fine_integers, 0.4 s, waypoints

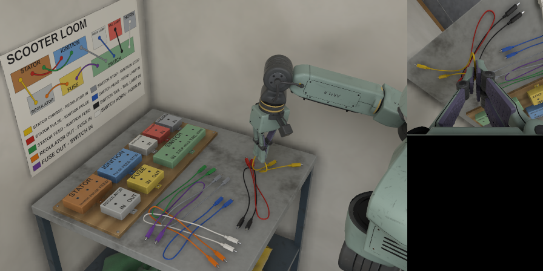R 613 -190 140, 12 0 -99, 40 92 5, 2. Base. Camera 67 708 892, 53 -64 -56, -77 -64 -1
61343,-19022,13953,6215,29636,405,208,0,0,0

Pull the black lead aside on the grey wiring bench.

61996,-12019,7368,6432,30581,116,0,-12,-6,0
